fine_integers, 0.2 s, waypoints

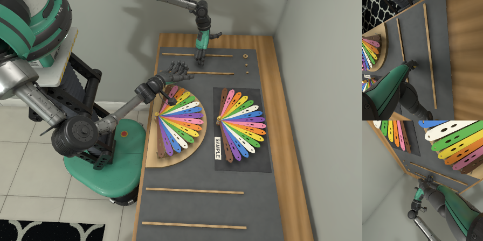R 474 77 1012, 50 72 48, 26 41 -88, 0, tips 65 96 80, 23 80 105, 4 84 111, -14 79 106, -32 69 91. L 604 293 866, 65 15 -75, 57 55 61, 96, tips 15 36 106, 23 -130 107, 3 -130 108, -13 -131 104, -31 -125 83. Base. Camera 490 -676 1768, -2 52 -85, 100 3 -1
47426,7713,101231,-10269,3366,-5363,0,6460,9558,7966,2306,8032,10477,433,8390,11146,-1362,7879,10618,-3152,6876,9123,60412,29288,86592,11185,22517,6099,9600,1512,3621,10607,2314,-12988,10705,274,-13049,10802,-1276,-13053,10435,-3078,-12524,8291,0,0,0

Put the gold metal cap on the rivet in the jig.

47406,7742,101162,-10269,3366,-5363,0,6472,9559,7989,2307,8019,10473,432,8376,11141,-1344,7914,10621,-3191,6882,9220,60483,29318,86675,11106,22417,6162,9600,7800,-4143,10873,3103,-14309,9694,468,-15060,10268,-1676,-13753,10235,-3678,-12524,8291,47,-10,-1
